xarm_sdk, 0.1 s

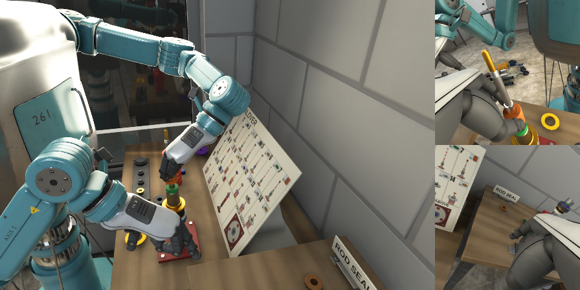R 439 -220 920, 0 14 -99, 100 -4 0, 72, tips 15 -12 123, 16 105 124, 6 44 74. L 402 -21 937, -37 17 -91, 43 90 0, 12, tips 19 -28 124, 15 -65 125, 6 -45 63. Base. Camera 573 -535 1329, -10 85 -51, 99 12 0
right.set_servo_cartesian([439.0, -220.0, 920.2, -179.9, -7.9, 87.4])
right.set_gripper_position(638)
right.move_thumb(15.1, -12.3, 123.0)
right.move_index(15.6, 105.5, 123.8)
right.move_middle(6.1, 44.0, 74.0)
left.set_servo_cartesian([402.4, -20.9, 936.9, -179.8, -23.8, 154.5])
left.set_gripper_position(104)
left.move_thumb(19.2, -28.3, 124.0)
left.move_index(15.0, -65.0, 125.1)
left.move_middle(6.2, -45.2, 62.8)
base.move(0.0, 0.0, 0.0)

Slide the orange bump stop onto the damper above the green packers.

right.set_servo_cartesian([439.1, -220.3, 920.1, -179.9, -7.9, 87.4])
right.set_gripper_position(634)
right.move_thumb(15.0, -12.0, 123.1)
right.move_index(15.8, 105.6, 124.2)
right.move_middle(6.1, 44.0, 73.8)
left.set_servo_cartesian([401.5, -20.4, 919.8, -180.1, -23.8, 154.6])
left.set_gripper_position(2)
left.move_thumb(18.2, -68.3, 105.0)
left.move_index(23.1, -25.1, 104.1)
left.move_middle(6.1, -44.5, 63.5)
base.move(-0.1, -0.1, 0.0)
